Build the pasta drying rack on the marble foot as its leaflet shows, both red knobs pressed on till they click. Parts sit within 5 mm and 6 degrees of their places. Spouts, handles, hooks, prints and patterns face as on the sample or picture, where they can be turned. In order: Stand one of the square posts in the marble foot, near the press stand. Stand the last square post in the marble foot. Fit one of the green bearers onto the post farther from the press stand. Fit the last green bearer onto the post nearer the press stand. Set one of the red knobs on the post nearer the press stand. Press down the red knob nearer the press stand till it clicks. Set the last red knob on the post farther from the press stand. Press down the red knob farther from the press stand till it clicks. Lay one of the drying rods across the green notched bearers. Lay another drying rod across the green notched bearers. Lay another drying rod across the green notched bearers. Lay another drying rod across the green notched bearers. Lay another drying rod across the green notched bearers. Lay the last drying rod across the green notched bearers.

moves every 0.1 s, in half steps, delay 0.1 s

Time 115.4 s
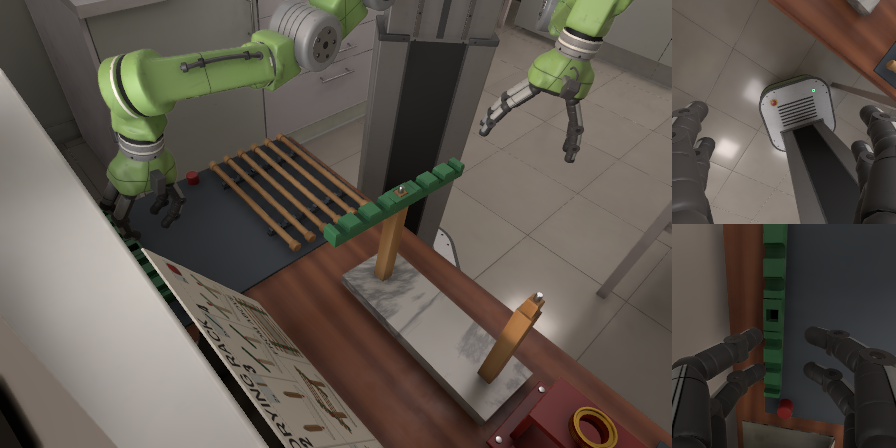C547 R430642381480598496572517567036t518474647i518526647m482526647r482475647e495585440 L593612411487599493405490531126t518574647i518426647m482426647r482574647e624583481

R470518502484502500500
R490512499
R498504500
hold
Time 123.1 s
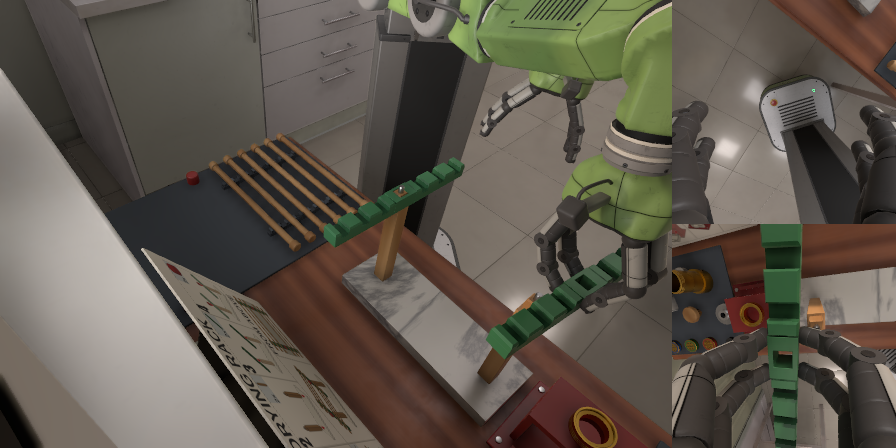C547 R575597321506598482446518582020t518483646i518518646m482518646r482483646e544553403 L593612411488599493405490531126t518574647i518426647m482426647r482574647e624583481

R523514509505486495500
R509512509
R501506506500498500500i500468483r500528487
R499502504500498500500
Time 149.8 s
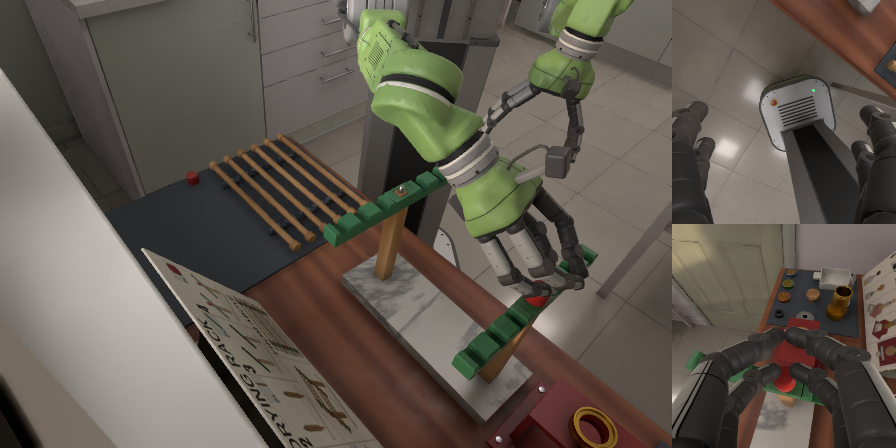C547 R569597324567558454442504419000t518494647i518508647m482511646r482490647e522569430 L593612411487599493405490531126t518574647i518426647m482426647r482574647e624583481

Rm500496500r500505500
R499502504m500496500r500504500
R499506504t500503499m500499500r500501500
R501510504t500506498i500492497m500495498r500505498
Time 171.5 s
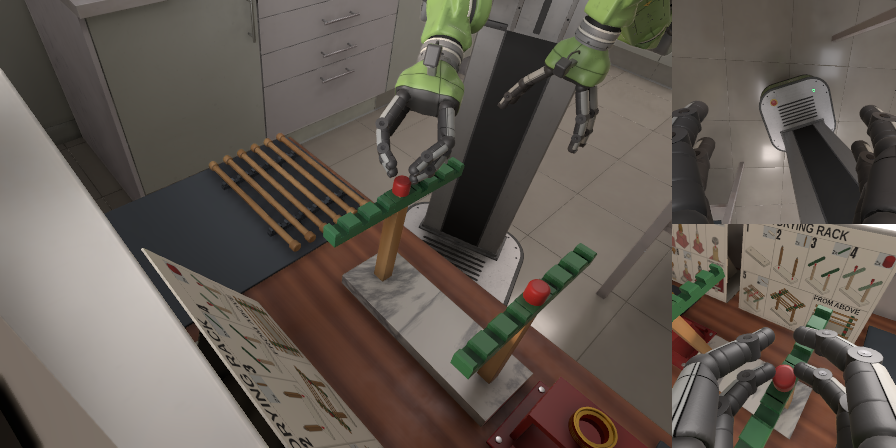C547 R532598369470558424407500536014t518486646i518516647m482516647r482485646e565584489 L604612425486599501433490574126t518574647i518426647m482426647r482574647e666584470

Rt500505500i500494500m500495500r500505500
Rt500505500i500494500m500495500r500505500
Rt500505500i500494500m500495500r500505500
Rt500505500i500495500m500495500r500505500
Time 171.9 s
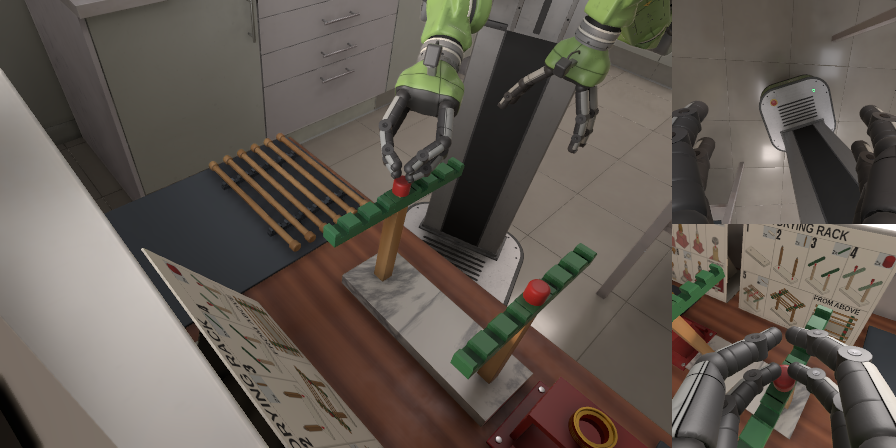C547 R532598369470558424407500536001t518492646i518509647m482510647r482490647e565584489 L604612425486599501433490574126t518574647i518426647m482426647r482574647e666584470

Rm500495500r500505500
R501498504t500507497i500488495m500490496r500510496
R501502504t500505498i500491496m500494497r500506497
R502506503
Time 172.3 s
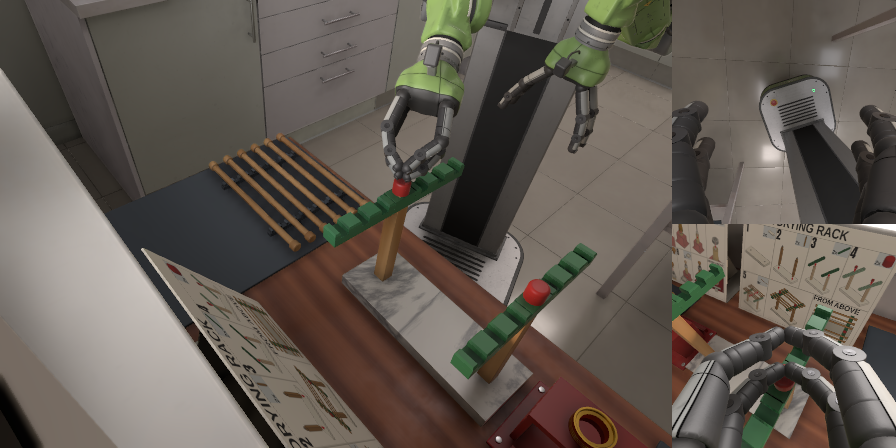C547 R532598369470558424407500536000t518495647i518506647m482506647r482494647e565584489 L604612425486599501433490574126t518574647i518426647m482426647r482574647e666584470

R501510502
R501514502m500494498
R500518503t500504498i500493497m500495498
R500522503
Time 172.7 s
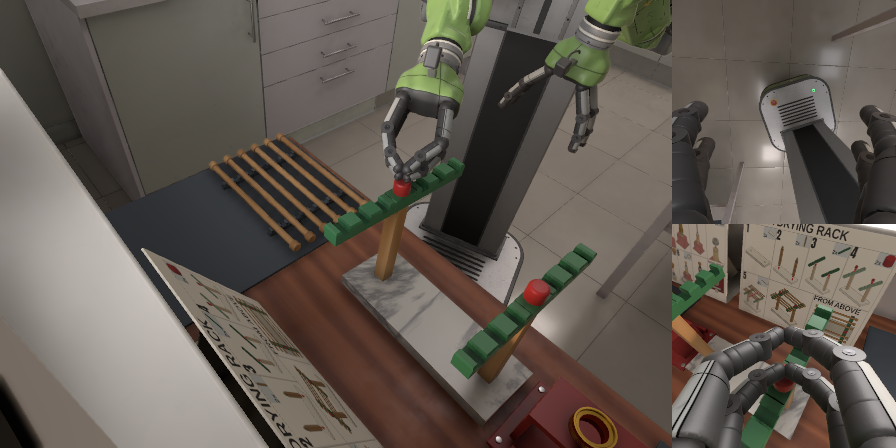C547 R532598369470557423407500536000t518494647i518506647m482506646r482494646e565584490 L605612425486599501433490574126t518574647i518426647m482426647r482574647e666584470

R500528503
R500532503i500494497r500504498
R498534501t500503498
R498534501506500498500
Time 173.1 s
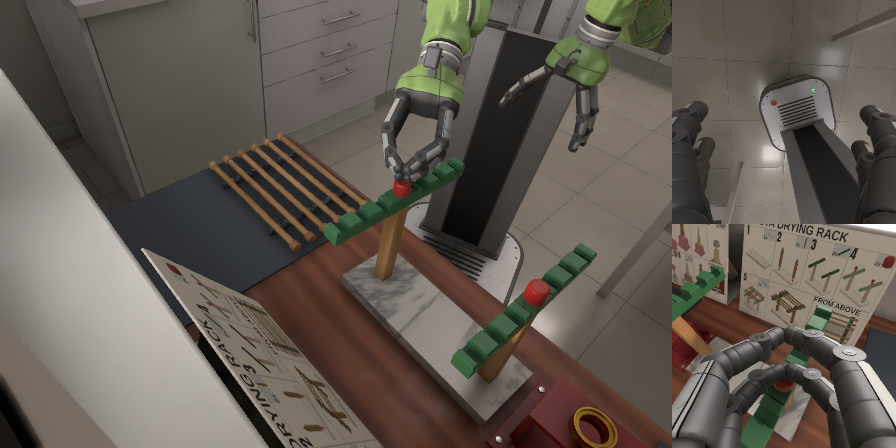C547 R532599370470556423407500536000t518494647i518506647m482506646r482494646e565585490 L605612426486599500433490574126t518574647i518426647m482426647r482574647e666584470

Rr500504499
Rm500496499
hold
R498528501t500502499i500496498m500497499r500503499
R498516501t500496499i500503499m500503500r500497500
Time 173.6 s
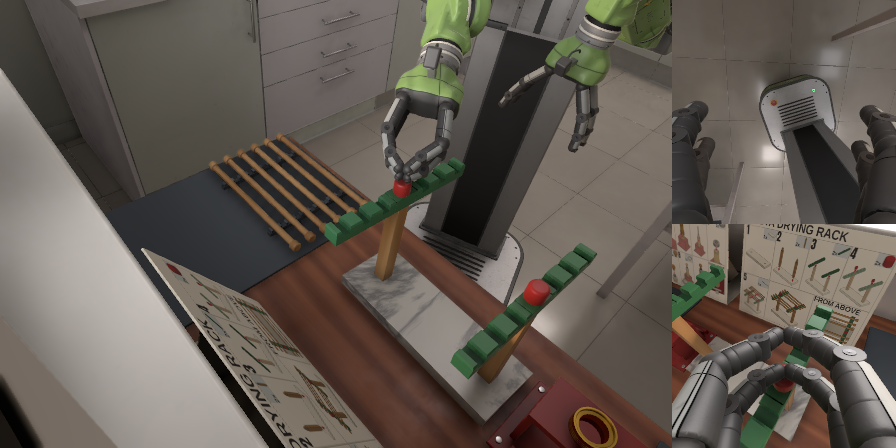C547 R532599370470556423407500536000t518494646i518506647m482506646r482494646e565585490 L605612426486599500433490574126t518574647i518426647m482426647r482574647e666584470

R490498497504498499500t500488500i500512500m500511501r500489501
R477478493503496500500t500487500i500514500m500514501r500486501
R458468495502490503500r500487501
R438482505501478507500r500494500
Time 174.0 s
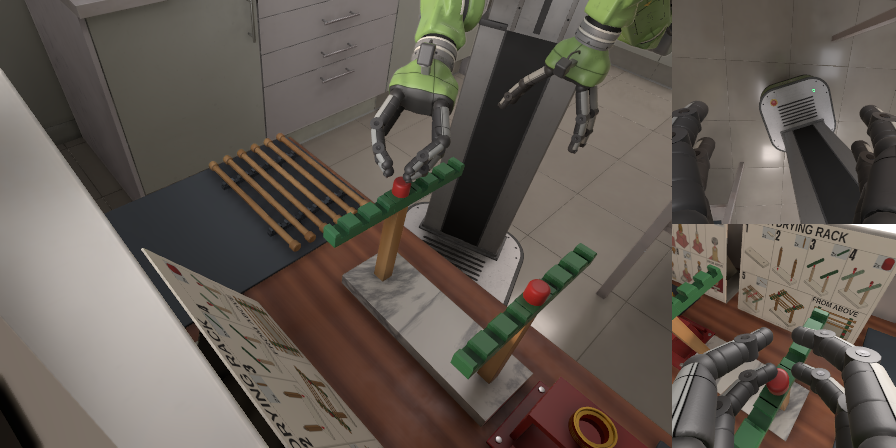C547 R529596368472558424406499534019t518482646i518517647m482516646r482483646e564584489 L604612425486599501433490574126t518574647i518426647m482426647r482574647e666584470

R428508521500468510500i500502500m500502500
R432520536501464512500t500501500r500501500
R441528548501464512500i500499500m500499500
R453532557501464512500
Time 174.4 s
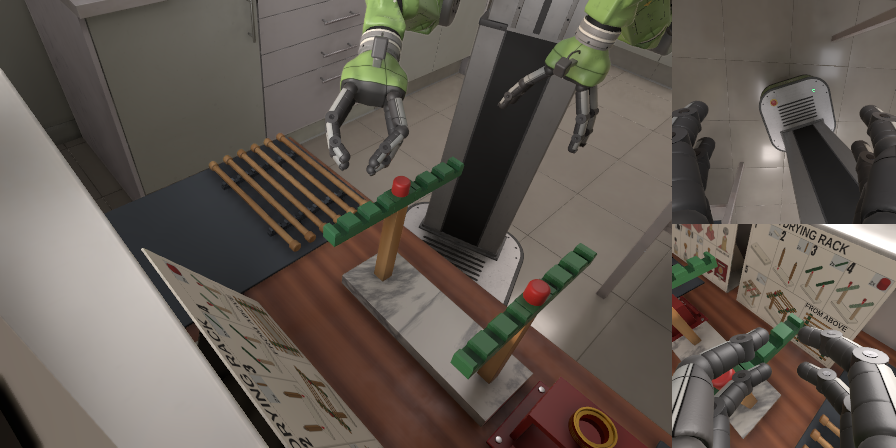C547 R515598373486558420401492512024t518480646i518520647m482520646r482480646e559584489 L604612425486599501433490574126t518574647i518426647m482426647r482574647e666584470

R464534561500464513500
R471536563501464512500i500499500
R476534567501464512500
R480534569501462512500
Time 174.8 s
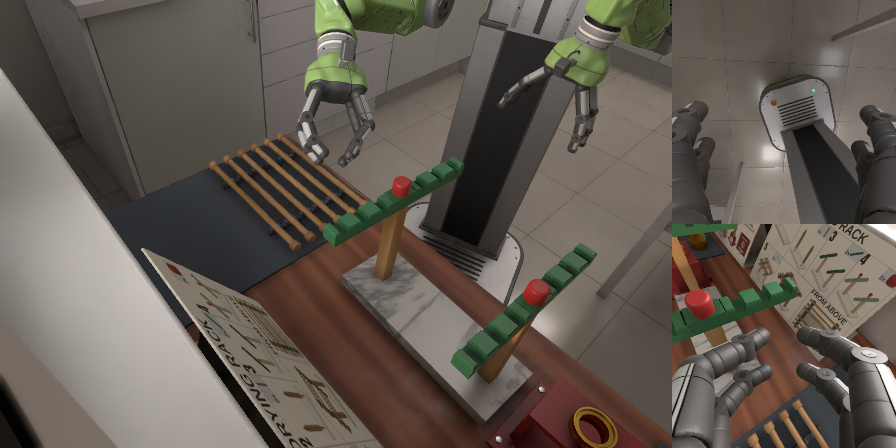C547 R508606386502558418402484486022t518481646i518519647m482519646r482481646e556586494 L604612425486599501433490574126t518574647i518426647m482426647r482574647e666584470

R485534568501462512500
R487534568501464512500
R490536569501464512500
R493536569503464510500
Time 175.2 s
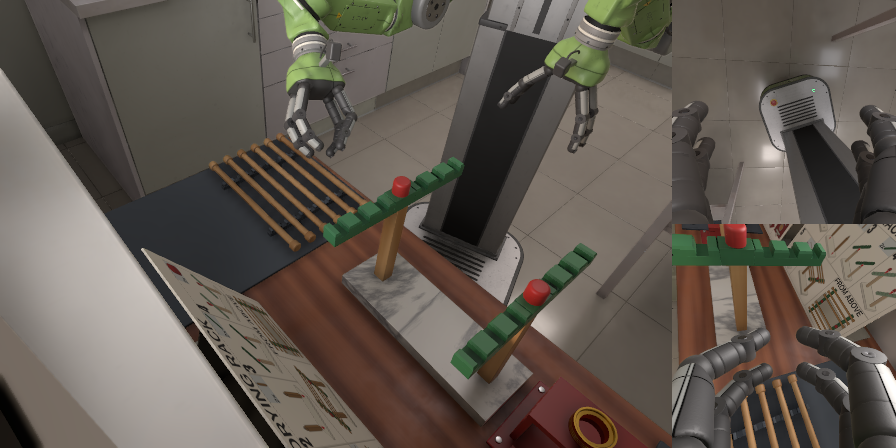C547 R505613401519559421412475461022t518481646i518519647m482519646r482481646e553588497 L604612425486599501433490574126t518574647i518426647m482426647r482574647e666584470

R496538572503466510500
R497542581503468510500
R499548587503476508500
R503554592502488503500
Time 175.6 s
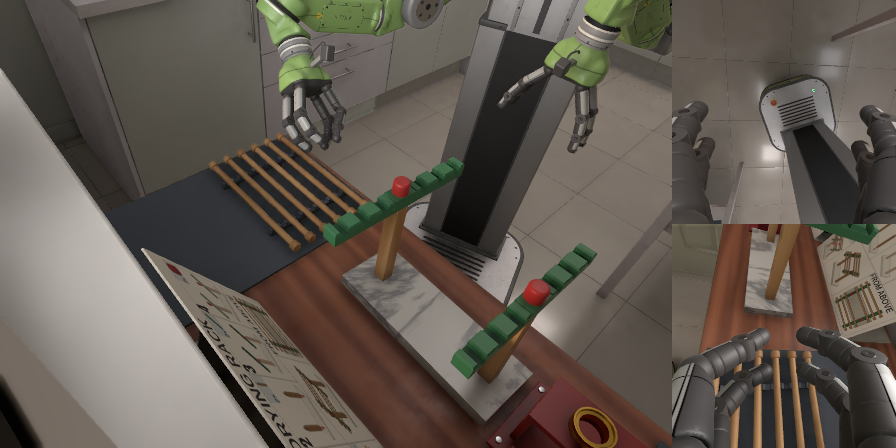C547 R504622417532561428425469441022t518481646i518519647m482519646r482481646e551589499 L604612425486599501433490574126t518574647i518426647m482426647r482574647e666584470

R508558591
R511564588
R510566578
R508566562
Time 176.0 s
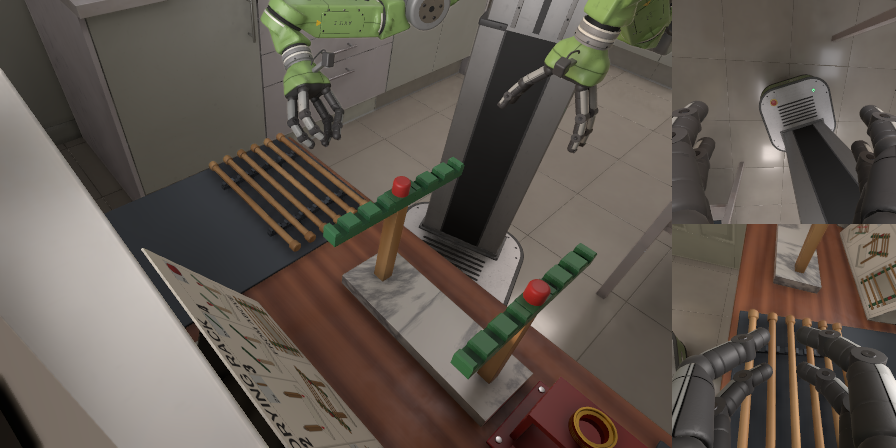C547 R505635436534562429427469439022t518481646i518519647m482519646r482481646e556591505 L604612425486599501433490574126t518574647i518426647m482426647r482574647e666584470

R506560541
R504546518
R502530506
hold
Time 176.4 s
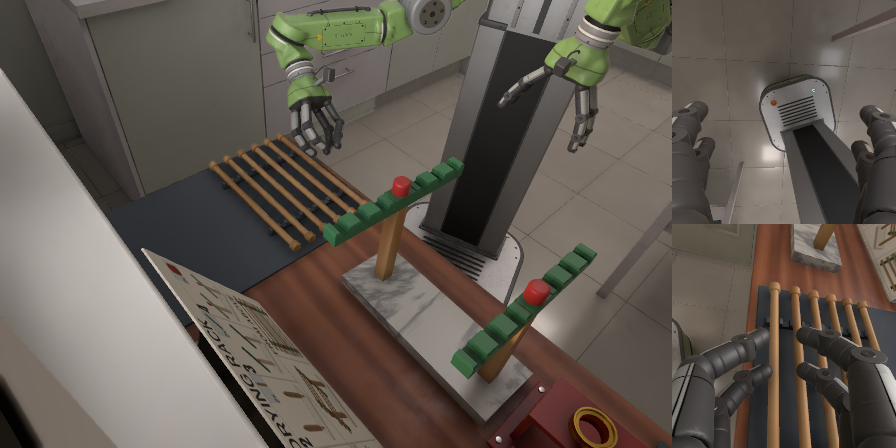C547 R506646443534562429427469438022t518481646i518519647m482519646r482481646e558595507 L604612425486599501433490574126t518574647i518426647m482426647r482574647e666584470

hold
hold
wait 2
R502500499
hold
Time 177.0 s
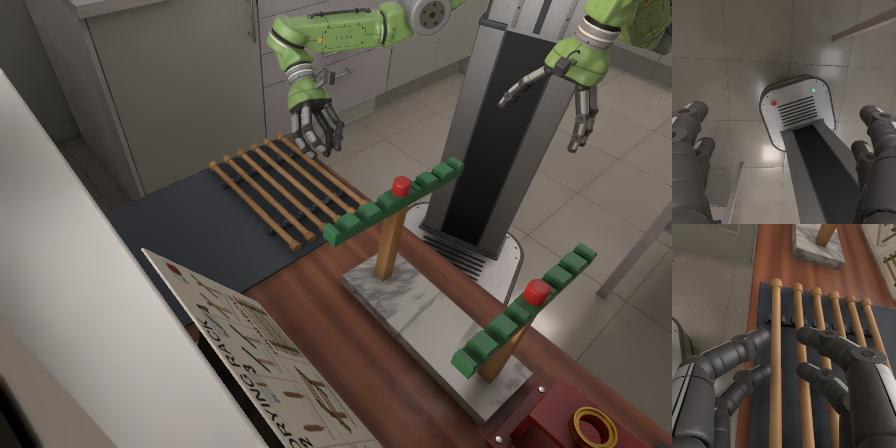C547 R506647443534562429427470438022t518481646i518519647m482519646r482481646e558595507 L604612425486599501433490574126t518574647i518426647m482426647r482574647e666584470

hold
hold
R500510500
R500522500
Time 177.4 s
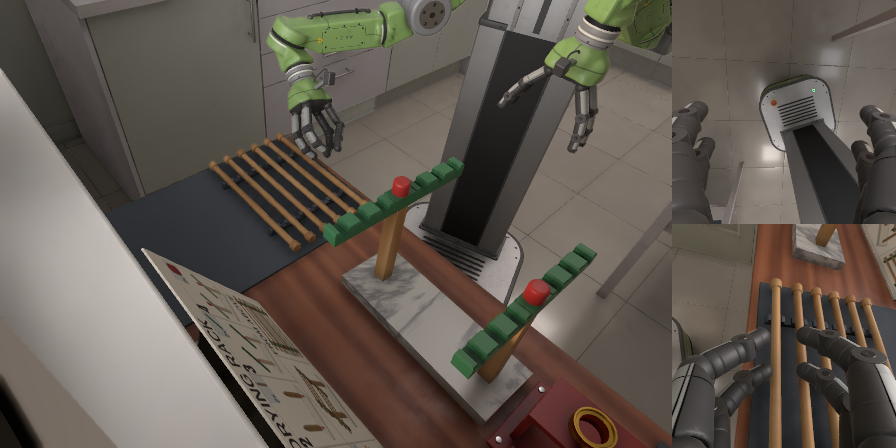C547 R506647443534562429427470438022t518481646i518519647m482519646r482481646e558595507 L604612425486599501433490574126t518574647i518426647m482426647r482574647e666584470

R500530500
R500534500
R502532499
R503524500
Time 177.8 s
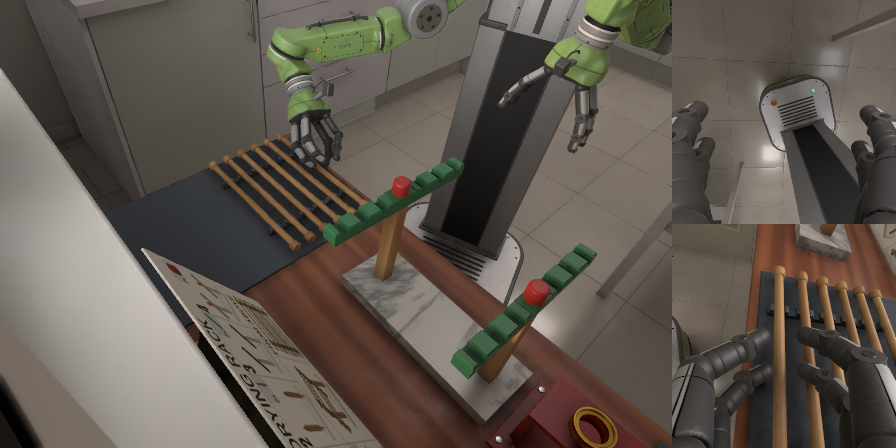C547 R506653443534562429427470438022t518481646i518519647m482519646r482481646e557597506 L604612425486599501433490574126t518574647i518426647m482426647r482574647e666584470

R500512500500500503500
hold
hold
hold
Rt500504500i500495500m500496500r500504500
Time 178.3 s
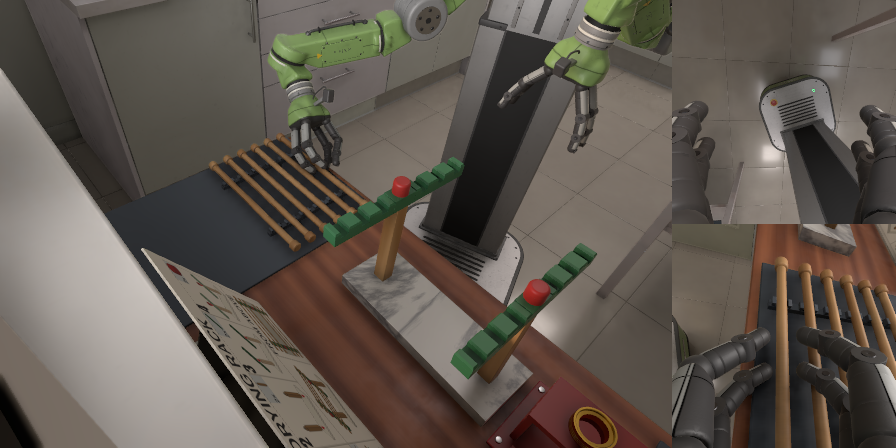C547 R506656443533562429428469438022t518481646i518519647m482519646r482481646e557598506 L604612425486599501433490574126t518574647i518426647m482426647r482574647e666584470

hold
Rt500504500i500495500m500496500
Rt500504500i500495500m500495500r500504500
Rt500504500i500495500
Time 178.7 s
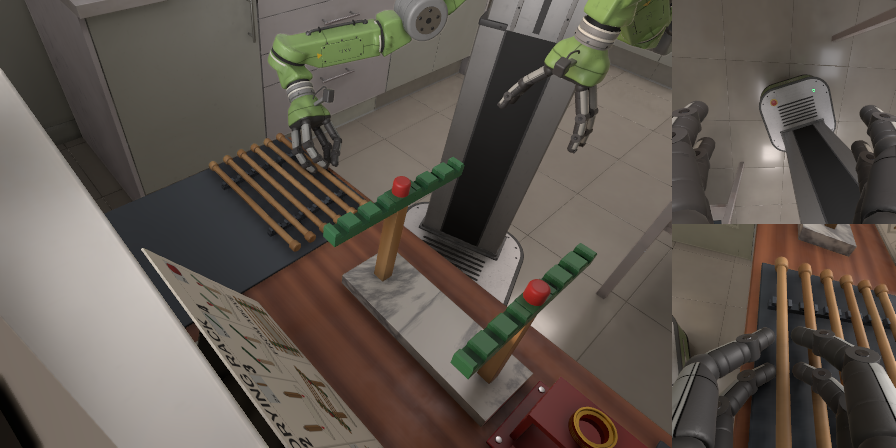C547 R506656443533562429428469438013t518485646i518514647m482515646r482485646e557598506 L604612425486599501433490574126t518574647i518426647m482426647r482574647e666584470

Rt500504500i500495500m500495500r500504500
Rt500504500i500495500m500499500r500499500
Rt500504500i500495500m500501500r500499500
Rt500504501i500495500
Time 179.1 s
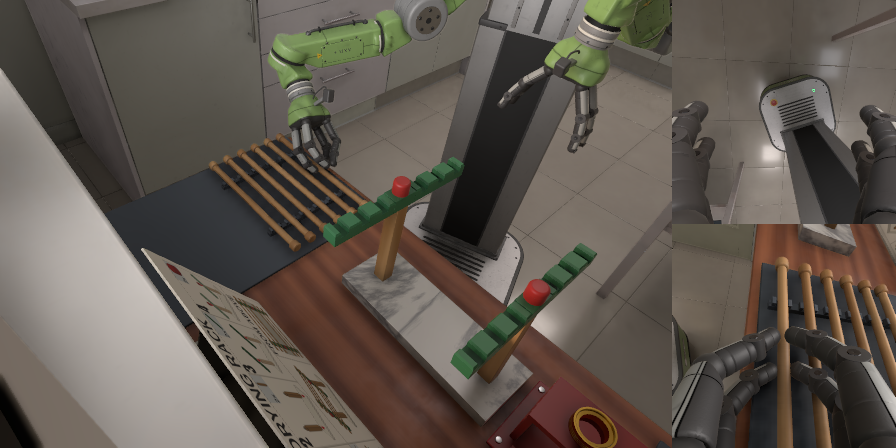C547 R506656443533562429428469438002t518490646i518508647m482513647r482486647e557598506 L604612425486599501433490574126t518574647i518426647m482426647r482574647e666584470

Rt500504500
Rt500501500i500497499m500497499r500502500
Rt500504498i500493497m500492498r500507498
hold
Ri500493497
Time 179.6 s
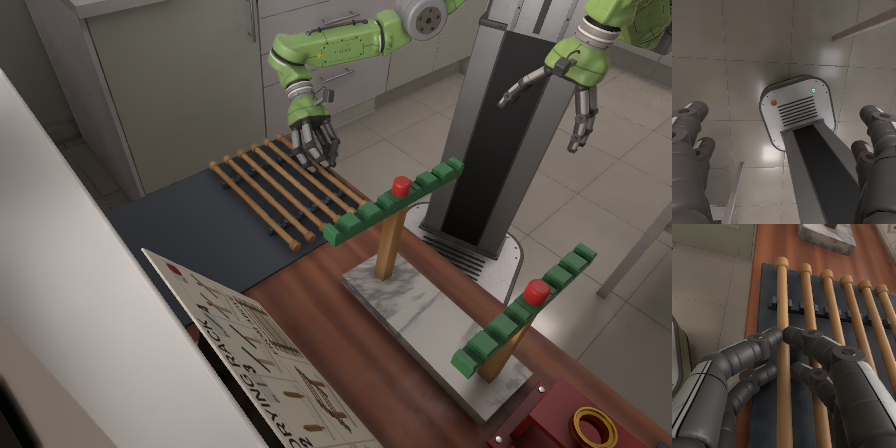C547 R506656443533562429428469438000t518493647i518506647m482512646r482486647e557598506 L604612425486599501433490574126t518574647i518426647m482426647r482574647e666584470

hold
hold
R501486502
R503468498499500498500
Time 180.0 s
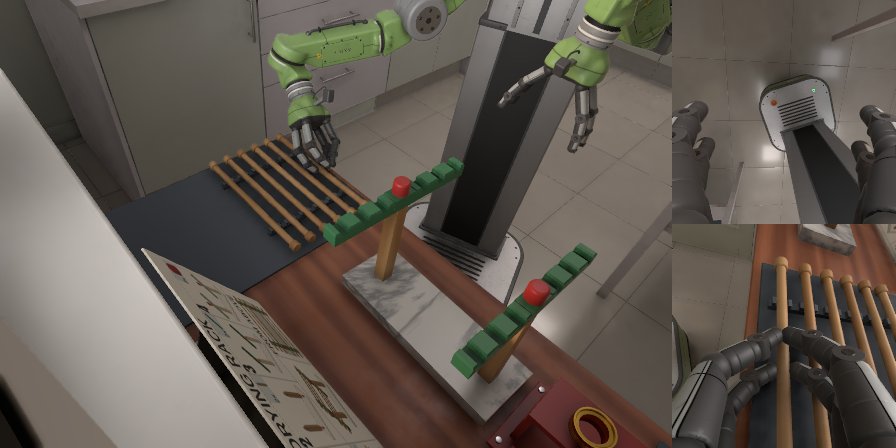C547 R506656443533562429428469438000t518493647i518505647m482511647r482486646e557598506 L604612425486599501433490574126t518574647i518426647m482426647r482574647e666584470

R507448487492498493500
R513436472486496488500t500503498i500494497
R519420460481494482500
R524408453477490480500
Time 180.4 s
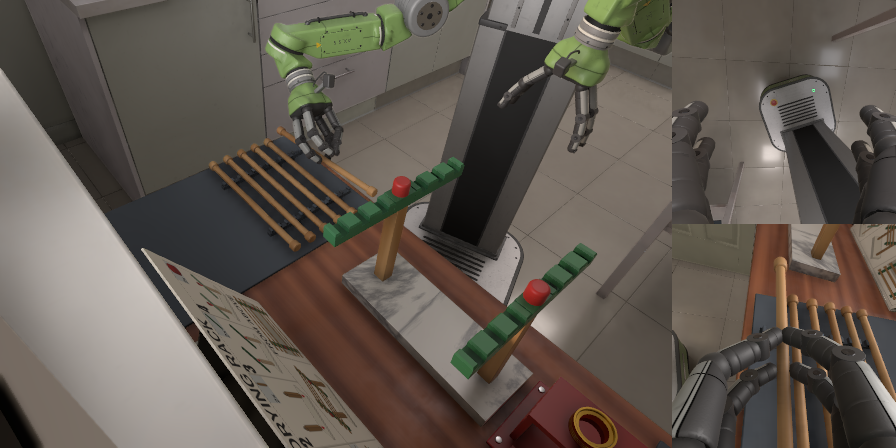C547 R508644438538556426427469439000t518493647i518505647m482511647r482486646e557595506 L604612425486599501433490574126t518574647i518426647m482426647r482574647e666584470

R527402451477486480500i500495498
R527402451481484482500t500503499
R530404448486482485500
R535408444490482490500
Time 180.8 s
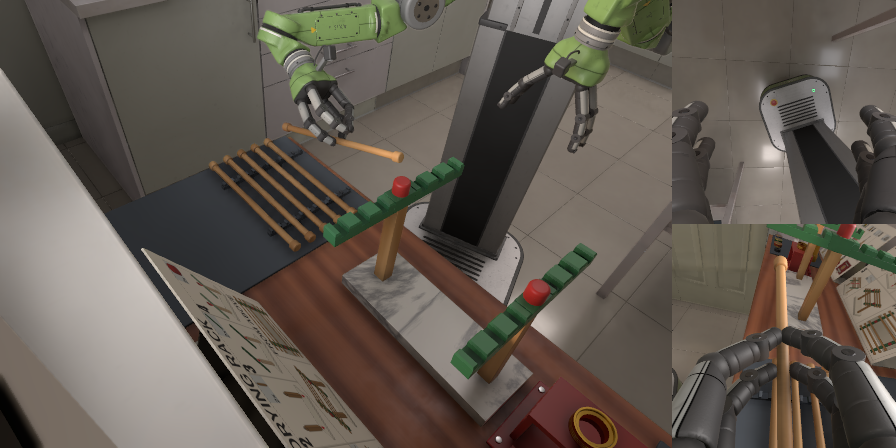C547 R513624428552539424429470437000t518492646i518505647m482511647r482486646e553591504 L604612425486599501433490574126t518574647i518426647m482426647r482574647e666584470

R539412436495482494500
R544418433498484497500
R550426428503486500500
R552434424505488503500t500503498i500496498
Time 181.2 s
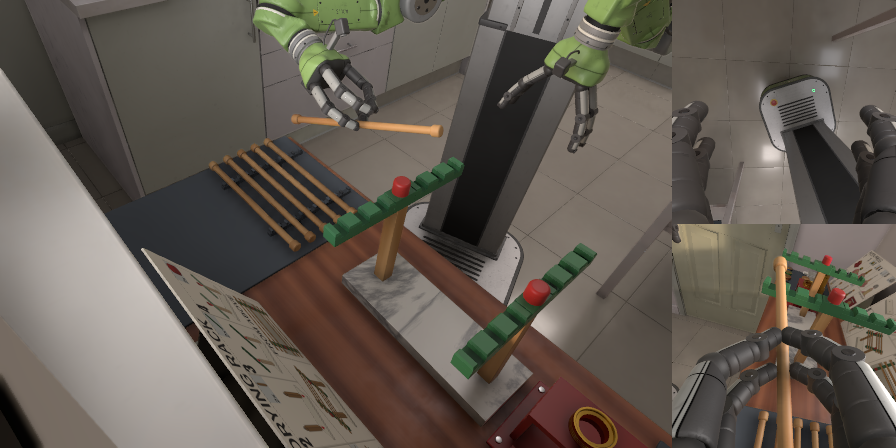C547 R521607416561535429435471430000t518492647i518505647m482511647r482486646e549585499 L604612425486599501433490574126t518574647i518426647m482426647r482574647e666584470

R557440420508492507500
R560446418509498508500
R563452418507502509500t500502499
R566458415507506512500
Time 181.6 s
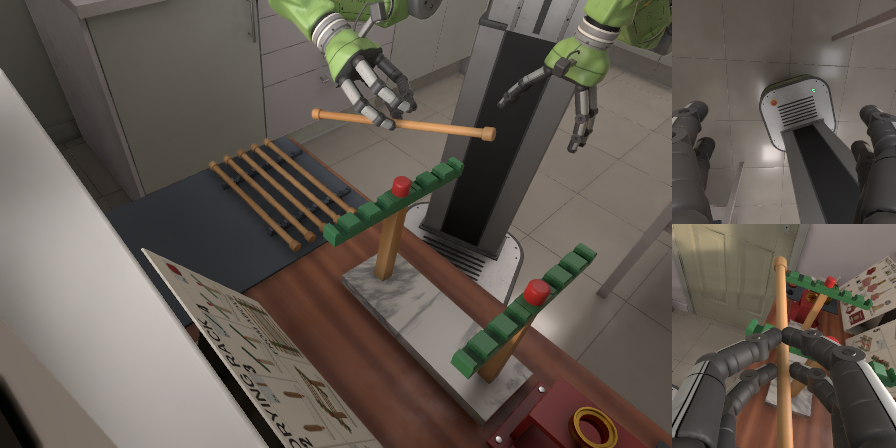C547 R534594396564542436441473424000t518492646i518505647m482511647r482486646e549581491 L604612425486599501433490574126t518574647i518426647m482426647r482574647e666584470

R566466413505510513500
R565474411504514515500
R565488408501520517500
R562502408499524518500
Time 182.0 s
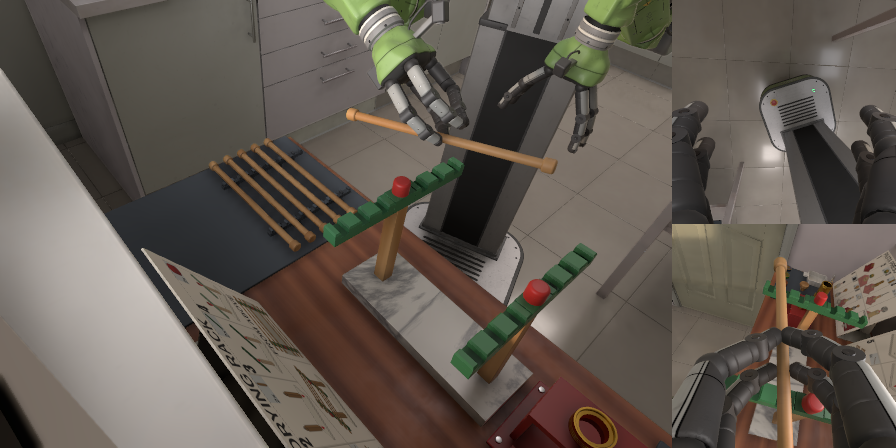C547 R548587377555551434439470427000t518492646i518505646m482511647r482486646e551578483 L604612425486599500433490574126t518574647i518426647m482426647r482574647e666584470

R553526412498528520500
R545546419497530522500
R534552433496528524500
R523550451493522523500
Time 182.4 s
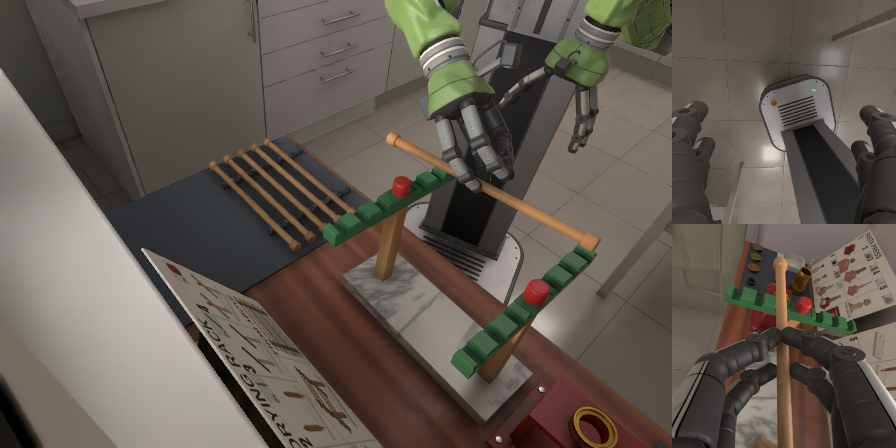C547 R559594358534557425431461439000t518492646i518505646m482511647r482486646e558580477 L605612425486599501433490574126t518574647i518426647m482426647r482574647e666584470

R510544477497514515500
R503538498
R498522504
hold
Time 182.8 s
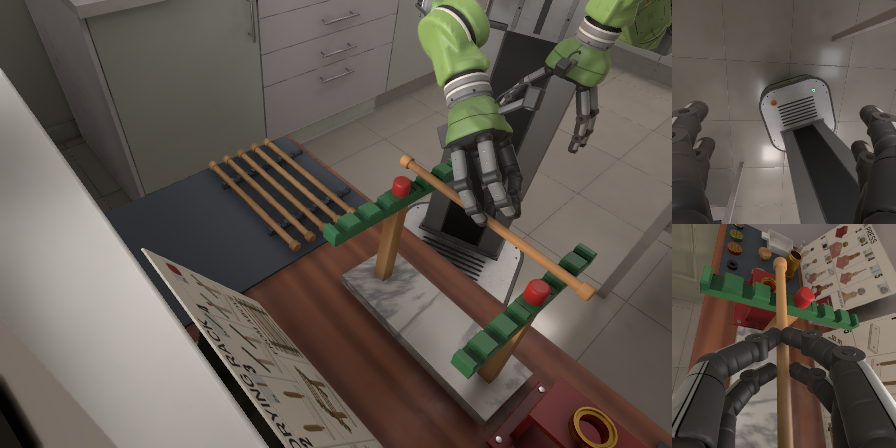C547 R561603353523558422430454445000t518492646i518505646m482511647r482486646e562583476 L605612425486599501433490574126t518574647i518426647m482426647r482574647e666584470

hold
hold
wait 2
R499498506
hold
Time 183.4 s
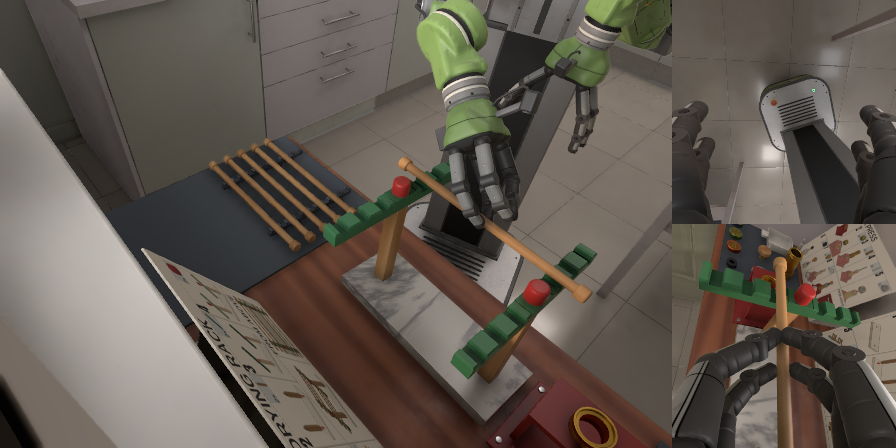C547 R561603353522558422430454446000t518492646i518505646m482511647r482486646e562584476 L605612425486599501433490574126t518574647i518426647m482426647r482574647e666584470

Rt500502499
Ri500497498
hold
hold
R501510502
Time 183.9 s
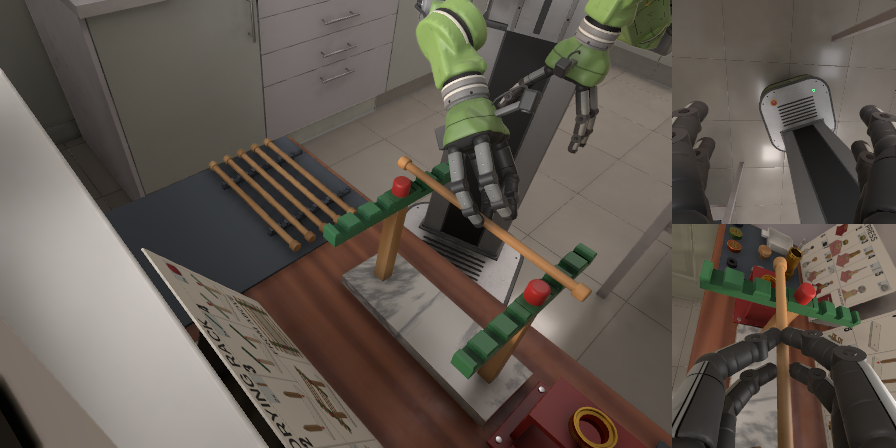C547 R561603354522558422430454446000t518492646i518505646m482511647r482486646e562584477 L605612425486599501433490574126t518574647i518426647m482426647r482574647e666584470

R501520502500502500500
R502522503
R501516502
R500510503
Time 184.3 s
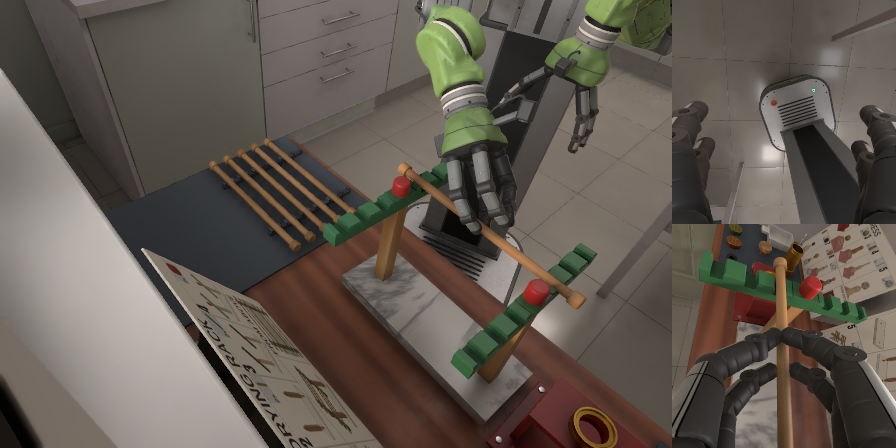C547 R561607354522558422430454446000t518492646i518505646m482511647r482486646e562585477 L605612425486599501433490574126t518574647i518426647m482426647r482574647e666584470

hold
hold
hold
Rt500501499i500498499m500495498r500505498
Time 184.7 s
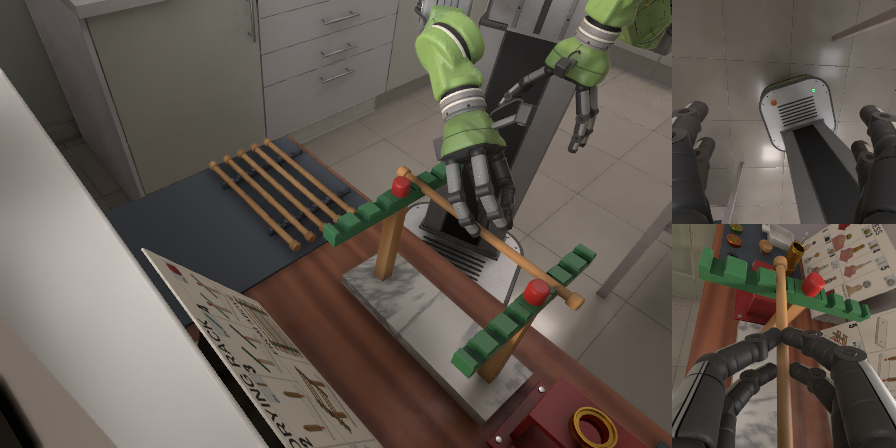C547 R561608354522558422430454446000t518492646i518505646m482511647r482486646e562585477 L605612425486599501433490574126t518574647i518426647m482426647r482574647e666584470

Rt500495500i500505500m500500499r500501499
Rt500489501i500513501m500506500r500496500
Rt500489501i500515501m500507500r500495500
Rm500507500
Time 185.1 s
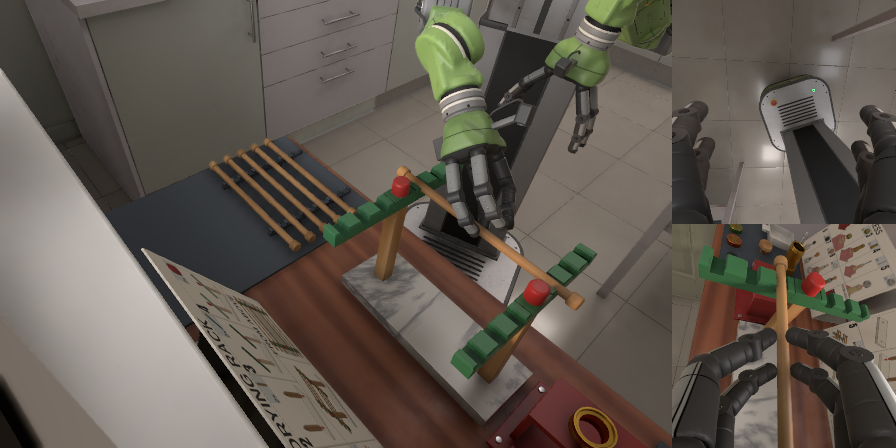C547 R561608354522558422430454446012t518484646i518512646m482514647r482485646e562585477 L605612425486599501433490574126t518574647i518426647m482426647r482574647e666584470

Ri500505500m500503500
hold
Rt500501500
R504492505
R509480508i500499500
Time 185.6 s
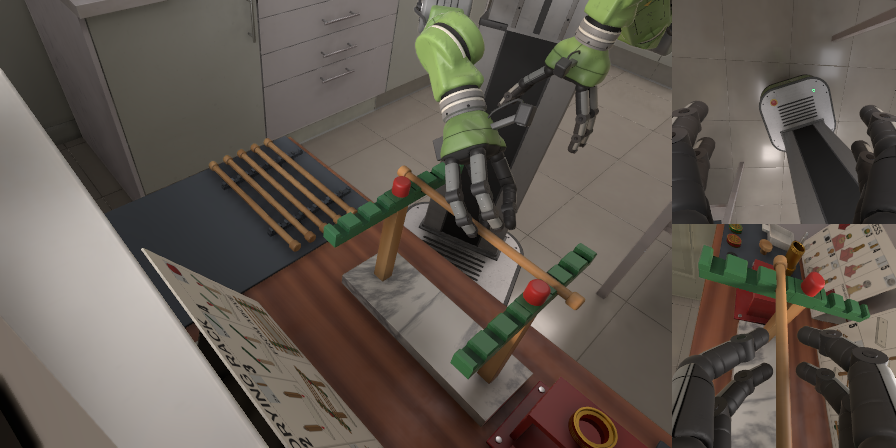C547 R561608354522558422430454446024t518480647i518520647m482519647r482481646e562585477 L605612425486599501433490574126t518574647i518426647m482426647r482574647e666584470

R506462511
R495444514
R470436516
R438438518502500496500
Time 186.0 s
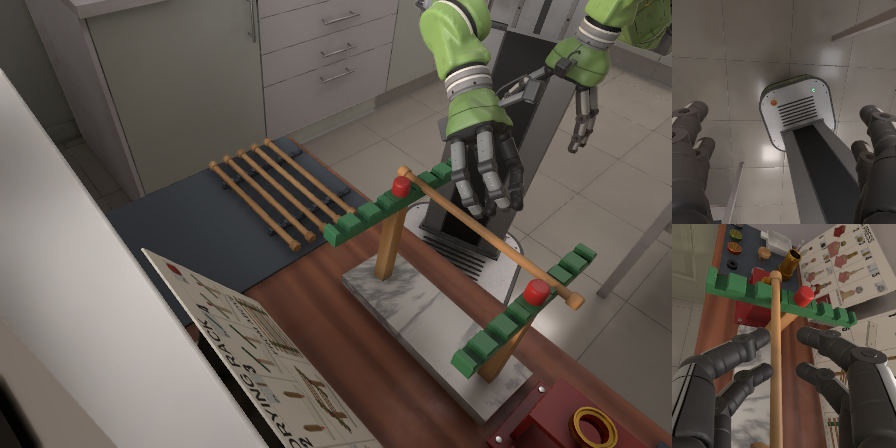C547 R561599356521558422430453446022t518481647i518519647m482519647r482481646e562583478 L605612425486599501433490574126t518574647i518426647m482426647r482574647e666584470

R414446524503498495500
R404458537503498495500
R405472551503498495500e465488507
R408480562505498496500e465494514
